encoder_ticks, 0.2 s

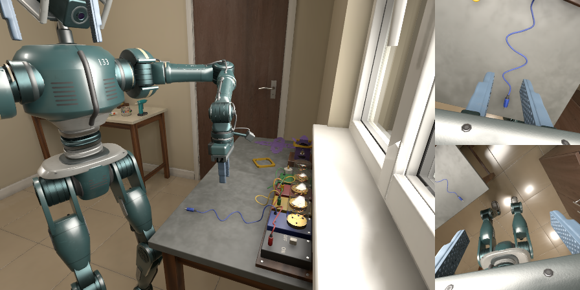R joints 152 22 -122 84 -35 97 -131, 399 -118 543, 0 0 -100, 0 -100 0, 110. L joints 91 54 -109 106 82 -70 82, 449 250 138, 6 0 -100, 46 -89 3, 36. Torso joints 447. Base. Camera 897 -258 508, -64 68 -36, 73 68 -1
3782,2304,664,3005,1647,3156,552,110,3080,2658,810,3258,2980,1249,2983,36,447,0,0,2048

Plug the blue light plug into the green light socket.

3782,2304,664,3004,1647,3157,552,110,3058,2645,830,3229,3084,1229,2949,41,447,0,0,2048
